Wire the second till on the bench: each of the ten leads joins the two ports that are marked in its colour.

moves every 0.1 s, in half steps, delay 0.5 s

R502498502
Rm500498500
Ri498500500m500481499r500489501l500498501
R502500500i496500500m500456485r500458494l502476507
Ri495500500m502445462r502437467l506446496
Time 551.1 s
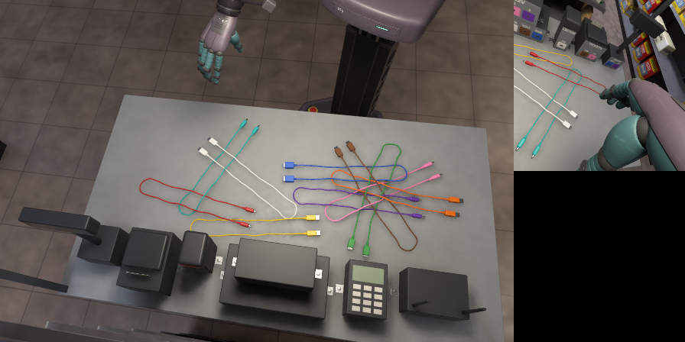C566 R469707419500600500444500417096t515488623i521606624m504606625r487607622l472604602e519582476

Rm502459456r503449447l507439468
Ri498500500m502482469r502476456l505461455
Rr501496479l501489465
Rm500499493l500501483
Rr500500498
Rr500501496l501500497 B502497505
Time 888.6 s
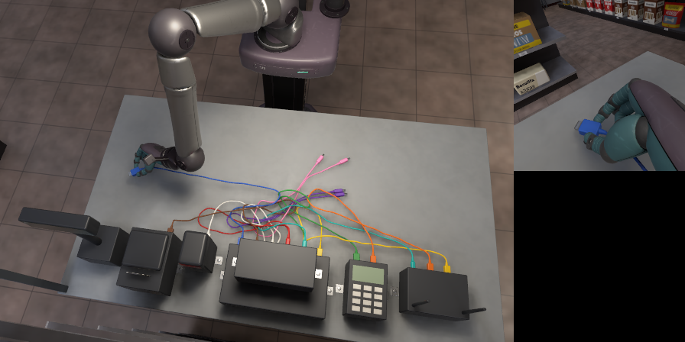C566 R392769370440571463444496583006t519532624i515562625m506545562r489543556l478542551e448655401

R466514430500442500500
R472528428498456500500
R477538433498472500500
R485534442
R490526455
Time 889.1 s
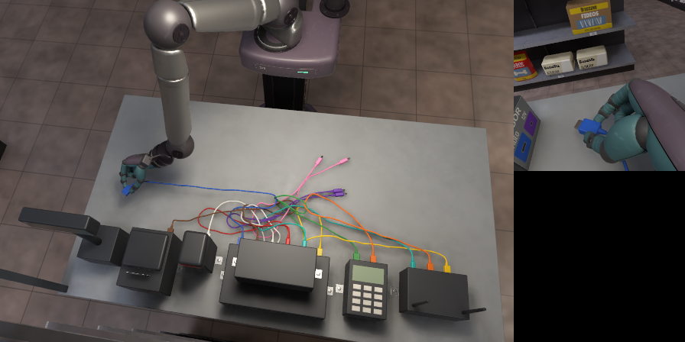C566 R386769355466571438411496546005t520533624i515562625m506545562r489543556l478542551e443655406

R496512472t499529487i506470486
Rt498522492i504477491
Rt497514495i503484495r500500499
hold
hold
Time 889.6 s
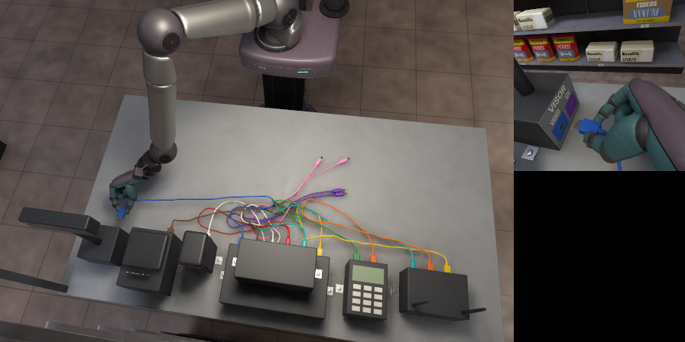C566 R382776341482571431402497522005t519533624i515562625m506545562r489543556l478542551e439664405

R498500498500494502500i502484495r500500501
R495500497501488506500
R495500495502482508500
R495500495502482508500
R497498495
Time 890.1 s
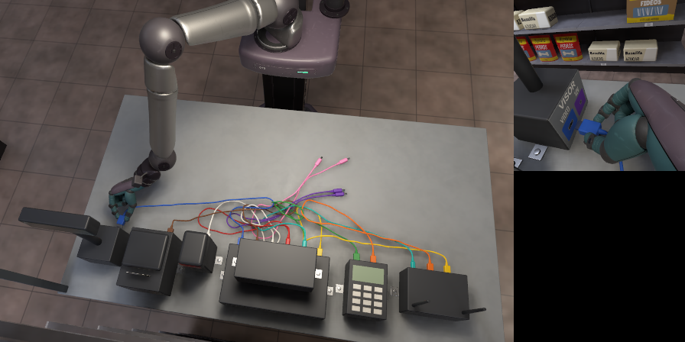C566 R382777338482570431402497522007t518532624i516562625m506545562r490543555l478542551e439666404

R499498494
R500498492
R500498492500498500500
R501498494
R501498494500498498500
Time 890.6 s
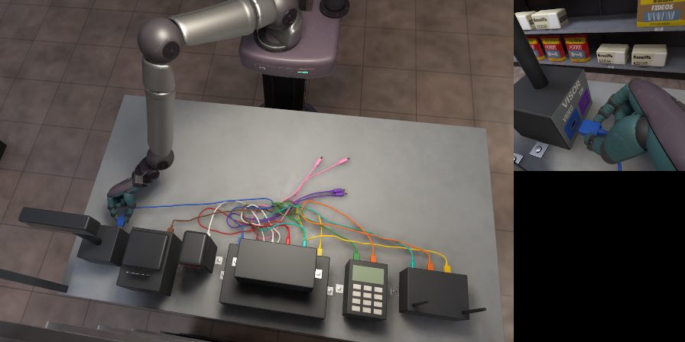C566 R381777337486571431401492513007t518532624i515562625m506545562r490543556l478542551e437668406

R502498491499500496500t500519494i503481493
R502498489499500494500t501523492i504478491
R503498487t503526490i505474489
R503498485499500494500t504529488i505472487
R504500483t506532486i506469485
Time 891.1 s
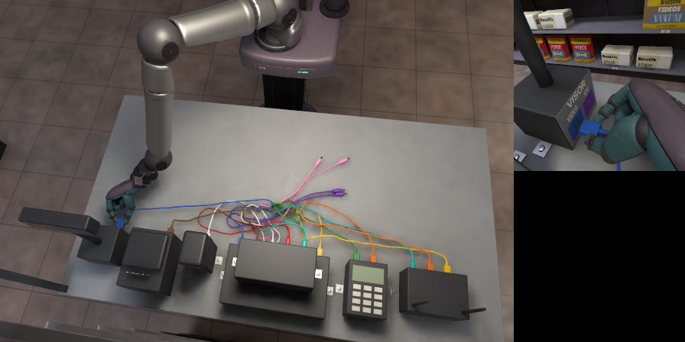C566 R381777335487571431401492511006t517532624i515562625m506545562r490543556l478542551e437668406

R506500482499498494500t507533485i507468484
R508500480
R507500476498498498500
R507500474
R506502478
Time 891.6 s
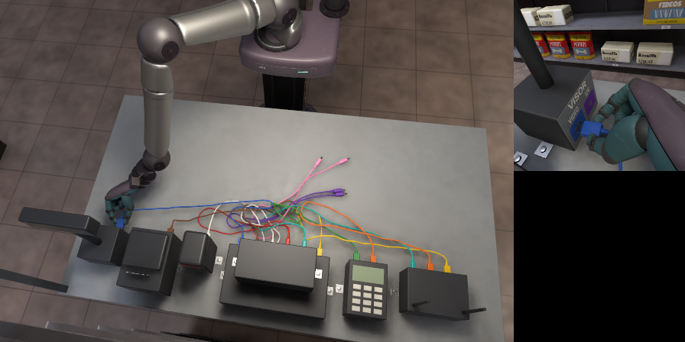C566 R380777335489571430401496512006t514533624i516562625m506545562r490543556l478542551e437668406

Rt509533484
R503498493
hold
hold
Rt501533485i507467484
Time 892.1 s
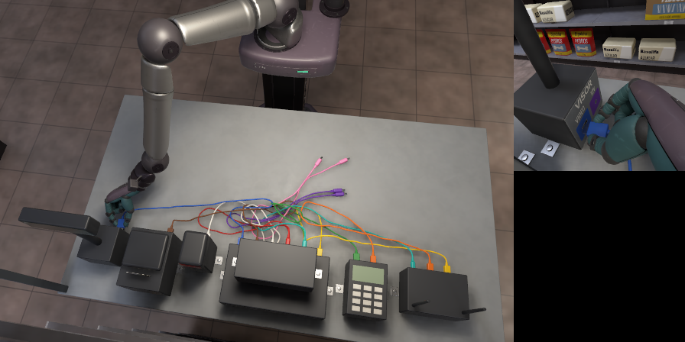C566 R381778332491571430401498511006t514532624i515562625m506545562r490543556l478542551e437668405

hold
hold
R502498502
R503498505
R502498510
